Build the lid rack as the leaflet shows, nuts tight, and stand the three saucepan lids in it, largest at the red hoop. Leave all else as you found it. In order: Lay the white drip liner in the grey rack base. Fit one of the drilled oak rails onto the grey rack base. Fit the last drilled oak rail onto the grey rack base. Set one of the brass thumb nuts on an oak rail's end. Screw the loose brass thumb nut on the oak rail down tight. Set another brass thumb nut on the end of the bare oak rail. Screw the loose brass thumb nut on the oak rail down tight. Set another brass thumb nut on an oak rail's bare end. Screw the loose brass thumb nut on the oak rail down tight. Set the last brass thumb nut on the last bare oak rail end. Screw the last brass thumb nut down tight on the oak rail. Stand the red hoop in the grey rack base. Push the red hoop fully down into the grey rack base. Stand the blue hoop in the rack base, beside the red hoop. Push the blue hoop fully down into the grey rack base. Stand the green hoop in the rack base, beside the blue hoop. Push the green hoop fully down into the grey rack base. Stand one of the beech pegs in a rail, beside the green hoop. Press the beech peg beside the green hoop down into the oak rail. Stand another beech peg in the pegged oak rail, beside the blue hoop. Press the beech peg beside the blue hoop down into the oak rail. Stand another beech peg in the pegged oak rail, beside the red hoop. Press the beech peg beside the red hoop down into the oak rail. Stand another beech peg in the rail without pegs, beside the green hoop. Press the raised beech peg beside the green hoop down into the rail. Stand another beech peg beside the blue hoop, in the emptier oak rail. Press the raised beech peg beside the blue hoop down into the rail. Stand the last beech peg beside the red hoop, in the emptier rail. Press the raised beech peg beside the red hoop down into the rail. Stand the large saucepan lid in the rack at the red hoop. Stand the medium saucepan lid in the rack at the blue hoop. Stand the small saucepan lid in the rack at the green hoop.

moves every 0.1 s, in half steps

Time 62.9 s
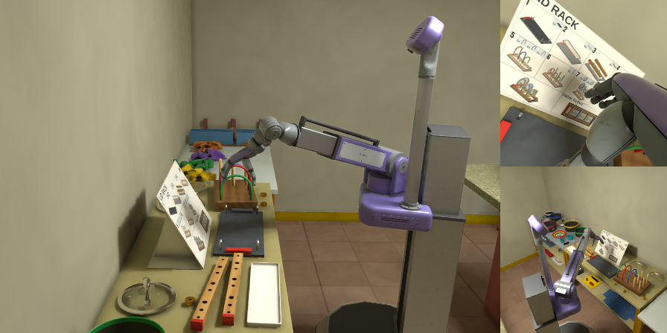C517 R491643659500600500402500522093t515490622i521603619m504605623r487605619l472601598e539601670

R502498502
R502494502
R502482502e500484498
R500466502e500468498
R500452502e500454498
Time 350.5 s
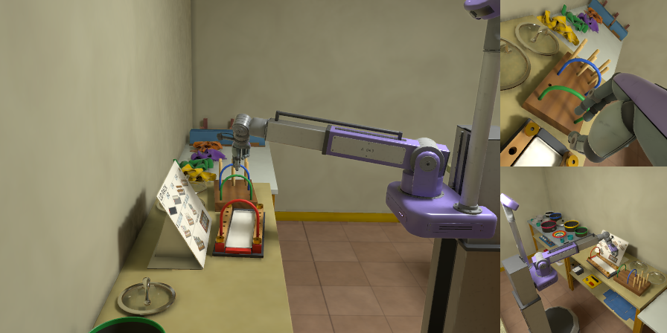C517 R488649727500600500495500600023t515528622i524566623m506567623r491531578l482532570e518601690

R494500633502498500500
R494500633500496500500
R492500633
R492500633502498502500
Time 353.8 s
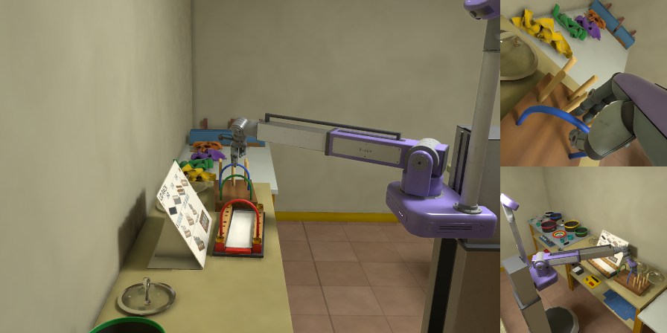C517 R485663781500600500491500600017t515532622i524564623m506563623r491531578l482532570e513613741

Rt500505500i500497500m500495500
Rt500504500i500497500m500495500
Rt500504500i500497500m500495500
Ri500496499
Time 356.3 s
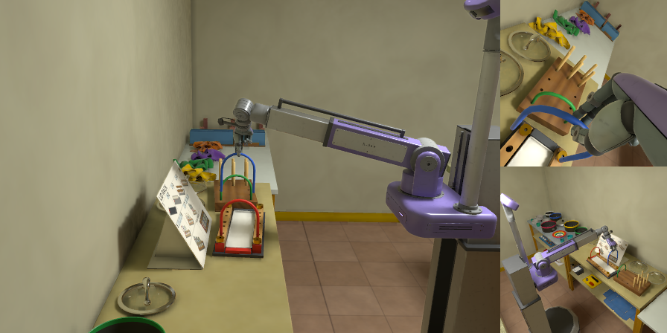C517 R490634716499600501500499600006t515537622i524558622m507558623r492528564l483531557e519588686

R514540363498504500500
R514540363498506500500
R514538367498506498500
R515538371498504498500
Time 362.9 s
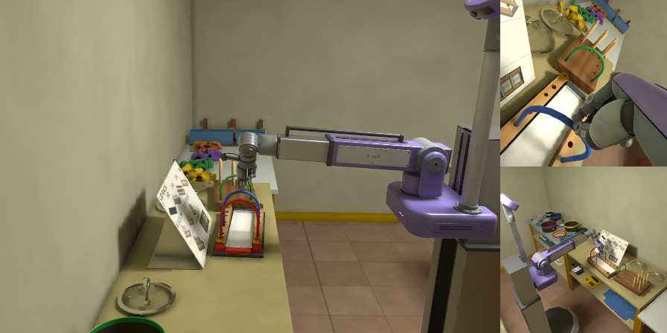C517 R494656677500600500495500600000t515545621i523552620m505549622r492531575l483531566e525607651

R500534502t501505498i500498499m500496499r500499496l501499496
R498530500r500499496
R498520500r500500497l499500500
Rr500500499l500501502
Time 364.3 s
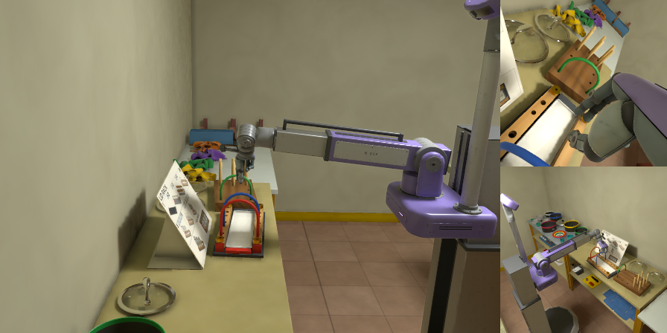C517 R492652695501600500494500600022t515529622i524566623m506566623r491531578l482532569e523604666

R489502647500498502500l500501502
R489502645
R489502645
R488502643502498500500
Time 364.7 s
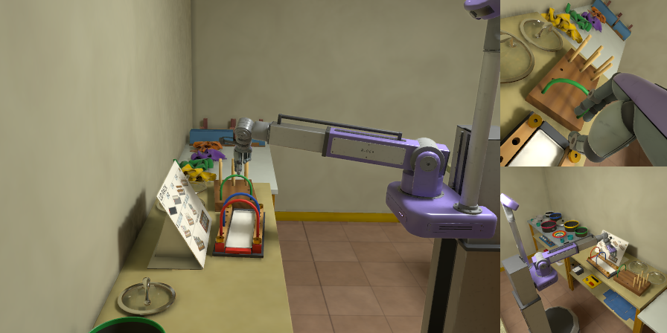C517 R490652724500600499493501600023t515528622i524567623m506566623r491532578l482532570e520604691

R490502639
R493500617
R494500589
R496498552502498502500
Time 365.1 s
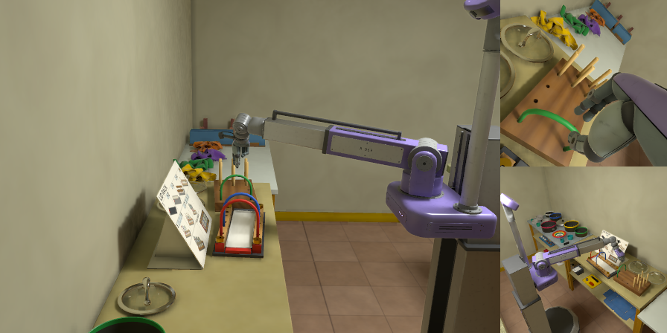C517 R488653745501600499492501600023t515528622i524567623m506566623r491532578l482532570e517604711

hold
hold
hold
hold
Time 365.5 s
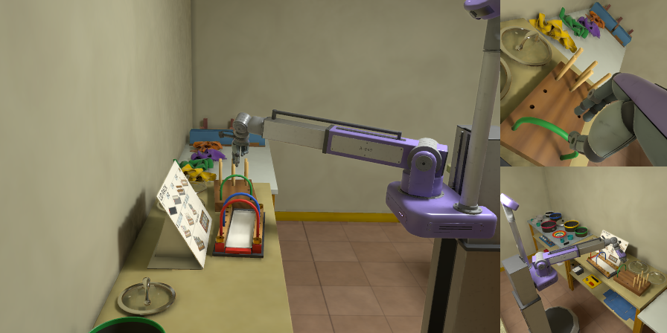C517 R487653750500600500491500600023t515528622i524567623m506566623r491532578l482532570e517604713

hold
R502500498
hold
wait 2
R502516500
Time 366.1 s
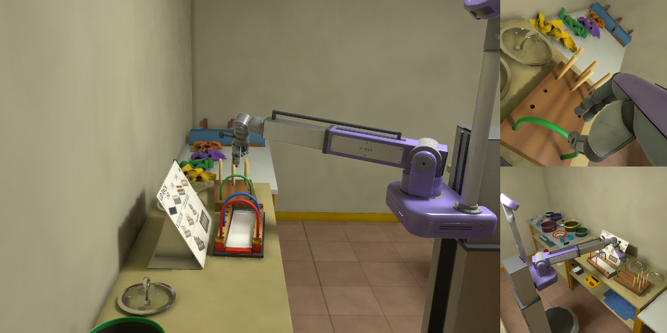C517 R487653750500600500491500600023t515528622i524567623m506566623r491532578l482532570e517605713

R502536500
R502550500
R502552500
R502544502
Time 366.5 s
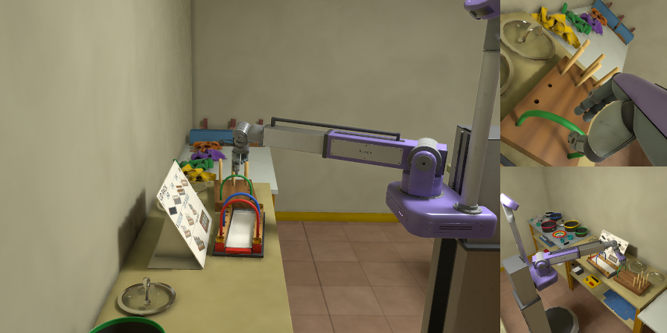C517 R487663750500600500491500600023t515528622i524567623m506566623r491532578l482532570e517612713

R502534500
R502516500
hold
R502500500
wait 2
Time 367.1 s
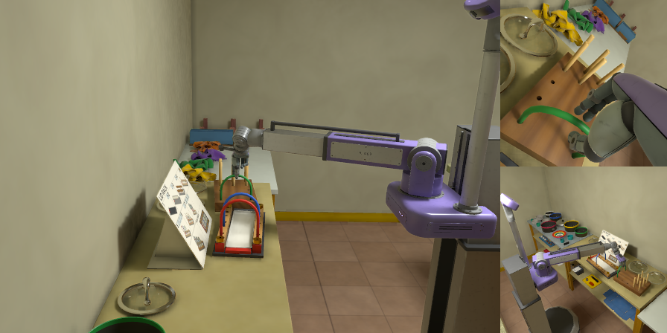C517 R487666750500600500491500600023t515528622i524567623m506566623r491532578l482532570e517616713

Rt500504500i500495500m500496500
Rt500505500i500494499m500495500
Rt500505500i500494499m500495500
Rt500505500i500496499m500495500
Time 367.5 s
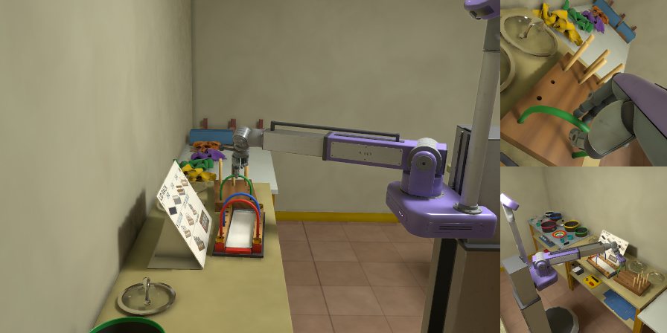C517 R487666750500600500491500600013t515533622i524561622m506561623r491532578l482532570e517616713

Rt500504500m500495500
Rt500504500i500499500
Rt499500500m500499500
hold
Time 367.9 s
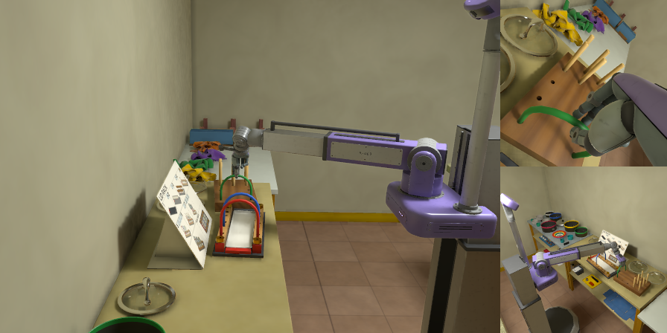C517 R487666750500600500491500600009t515535622i524559622m507559623r491532578l482532570e517616713

hold
Ri500499500
Ri500498500
hold
Rt501507498i499500500m500496498r500499499l501500500
Rt501513495i499497499m499493497r500499496l501499497
Rt502517493i498495498m499491496l502499496
Rt502515494i499494498r500499496
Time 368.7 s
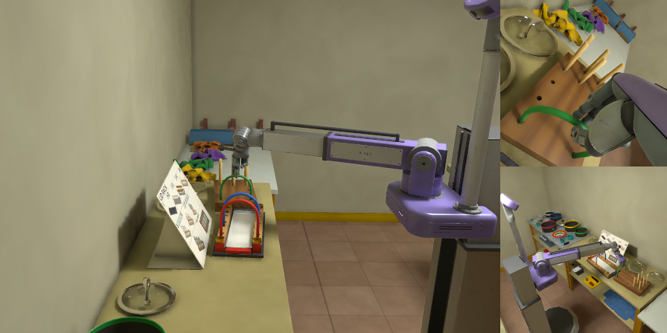C517 R487666750500600500491500600006t515537621i523558622m506558623r491531576l482531568e517616713

R502484500r500499496l502500496
R502460500t501513495r500499496l501499496
R502436496r500499496l501499496
R505422490498502500500r500499496l501499496
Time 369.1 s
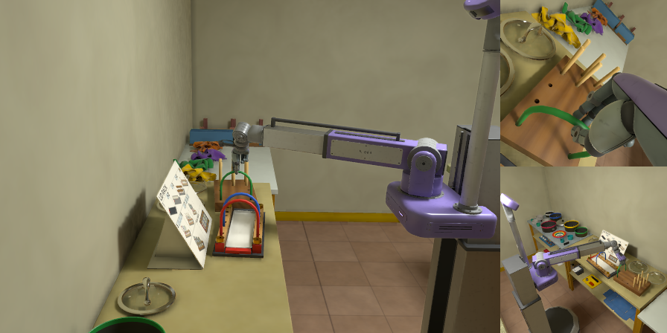C517 R487660749500600500491500600006t515537621i524558622m506558623r492530572l483530563e517611713

R509428457498504500500r500499496l501500497
R518444412500508500500r500499496l501500497
R523464374500510500500r500499496
R528478360500512500500
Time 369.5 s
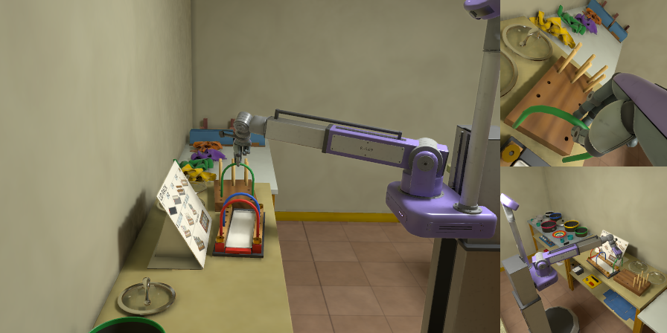C517 R490649735500600500496500600006t515537621i524558622m506557623r492529568l484530559e519601700

R528490358500512500500r500500496l500501499
R526500362500512500500
R520516386498510498500
R515534425498506498500
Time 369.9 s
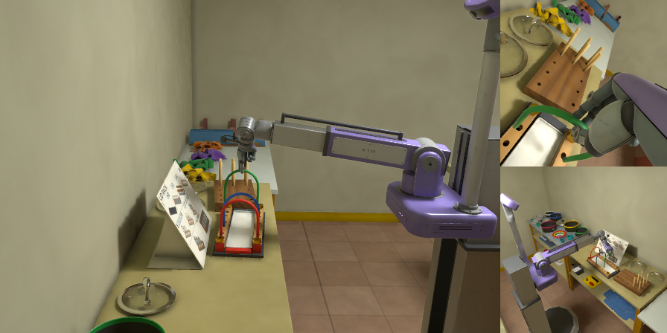C517 R495649708500600500504500600006t515537621i524558622m506557623r492528565l483531557e522601676

R507536465
R505520488
R502504498
hold
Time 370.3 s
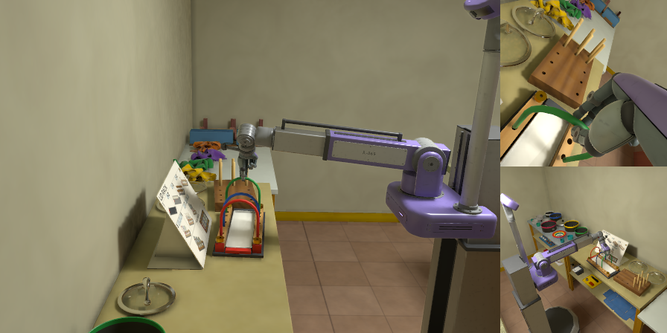C517 R495654703500600500504500600006t515537621i524558622m506557623r492529565l483531557e523605672

hold
hold
hold
R502498502
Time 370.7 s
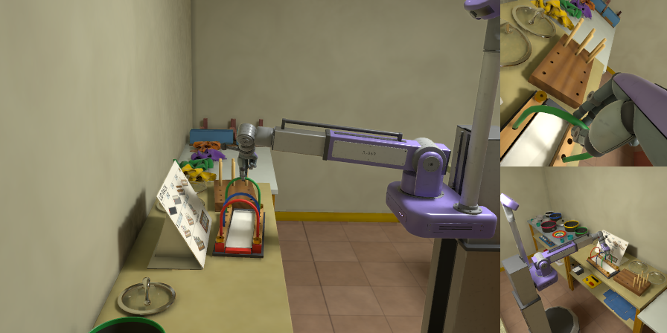C517 R495654703500600500504500600006t515537621i524558622m506557623r492529565l483531557e523605673

hold
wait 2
R502502500504498502500
R504508500508496501500
R504510498508496499500
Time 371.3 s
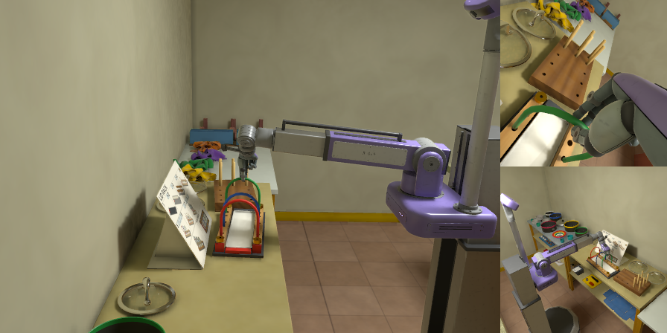C517 R495655704500600502503498600006t515537621i524558622m506557623r492529565l483531557e523607672

R502508500
R502504502
R502504502
R504502502
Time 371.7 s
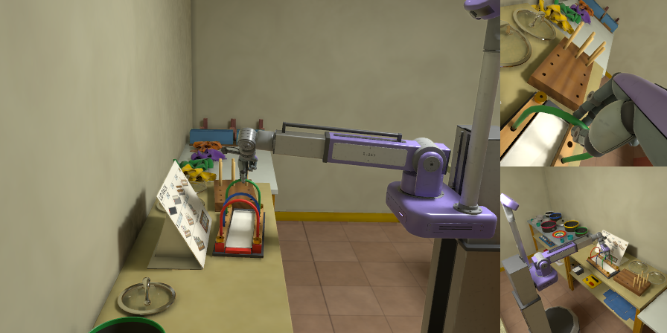C517 R495656704500600504502496600006t515537621i524558622m506557623r492529565l483531557e524609671

R504504502
hold
R502504502t500513495r500500497
R502504502
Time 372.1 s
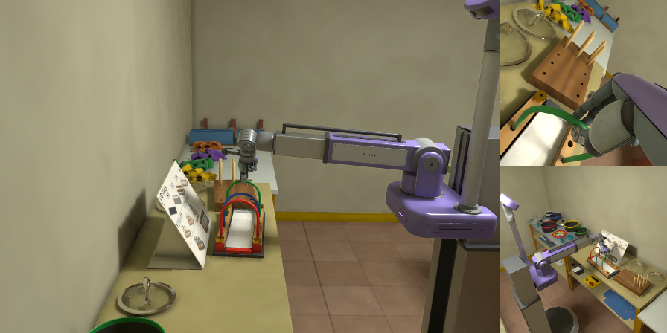C517 R496657704500600504502496600006t515537621i524558622m506557623r492528565l483531557e524609671

R502506502
hold
hold
R502502500
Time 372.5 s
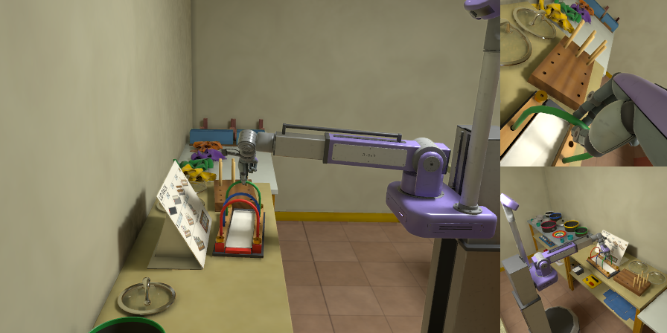C517 R496658704500600504502496600006t515537621i524558622m506557623r492528564l483531557e524610671

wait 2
Rt500507498i499497499m500495498r500500499l500500501
Rt500501500i500499500m500499500r500500499l500500501
Rt500499500i500501500m500501500r499500500l501500500
Rr499500500l501500500
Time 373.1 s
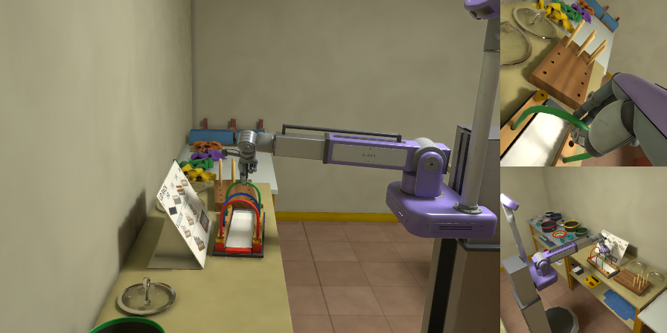C517 R496658704500600504502496600009t515535622i524559622m506559623r492528564l483531557e524610671

Rt500499500i500501500m500501500r500500499
Ri500502500m500501500r500500499
Rt500499500m500502500
Ri500501500
Rt500499500r500500501l500500502
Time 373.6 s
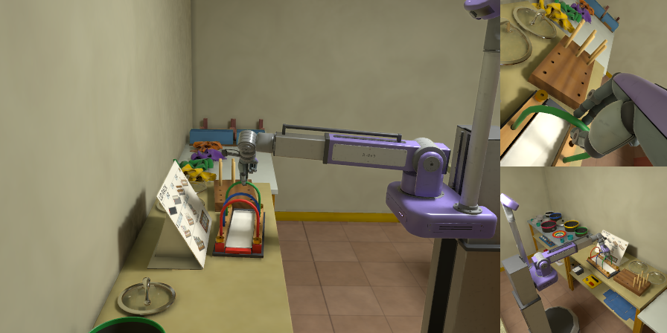C517 R496658704500600504502496600011t515534622i524561622m506561623r492528564l483531556e524610671

Rt500498500i500501501m500503500r500500505l500499505
R502488502498500500500i500502501r499502509l499501507
R500468502494500500500l500501510
R500460502492500503500r499501504
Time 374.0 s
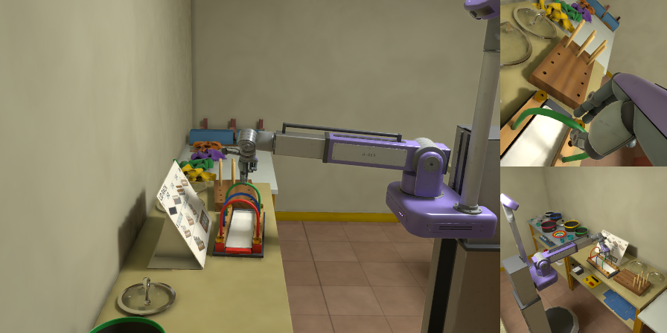C517 R496656704500600502502498600016t514532622i524563623m506563623r492530572l482531564e524608672

R500472502r500501503
Rr500501503l500501504
Rr500501503l500501502
R502500500l500501502
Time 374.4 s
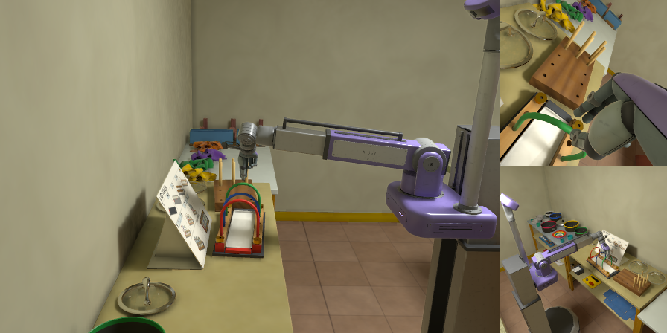C517 R495653704499600500502500600016t514532622i524563623m506563623r491531577l482532569e524605673

Rl500501502
hold
Rt501503500i500496499m500497500
Rt501505500i500494499m500494500
Ri500496499
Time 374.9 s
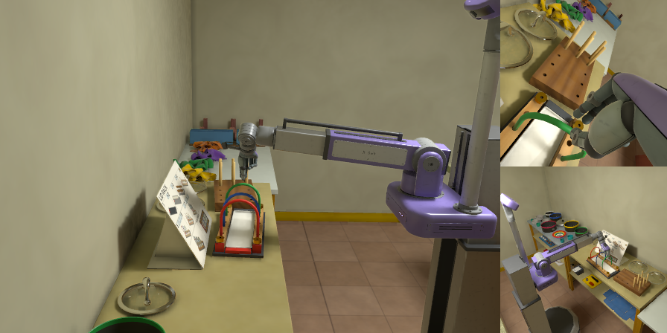C517 R495653704499600500502500600013t515534622i524561622m506562623r491531578l482532570e524605673

Rt500504500i500499500m500494500
Rt500504500i500498500m500494500
Rt500504500i500496499m500494500
Rt500504500
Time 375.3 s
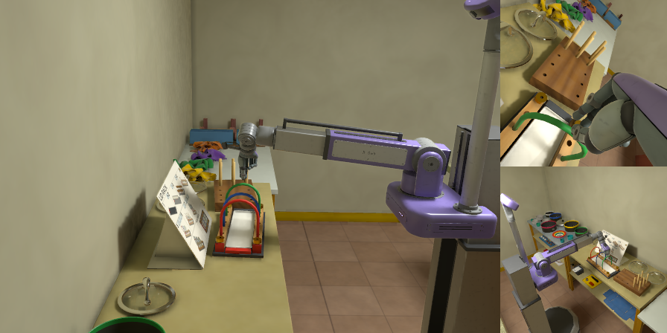C517 R495653704499600500502500600000t515540622i524557622m506553623r491531578l482532570e524605673

Rt500504500i500496499
R502502502t500504498m500497498
R502510502t501514494i498493498m499492496r500499496l501499498
R502520502t503523488i497489496m498487493l501499496
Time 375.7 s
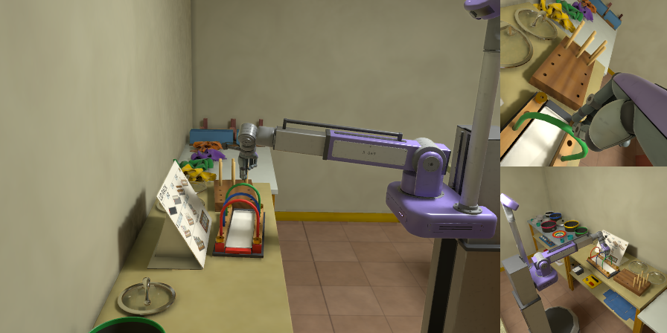C517 R495654704499600500502500600000t515543621i524553621m506551623r491531578l482532570e524606673

R502526500t502519491i498491497m499490495r500499496l502499496
R502528500t501510496i499496499m499495498r500499496l502500496
R502530500t500502499i500501500m498500500r500499496l502500496
R502530502t500505498i500499500m498496499r500499496l501499496
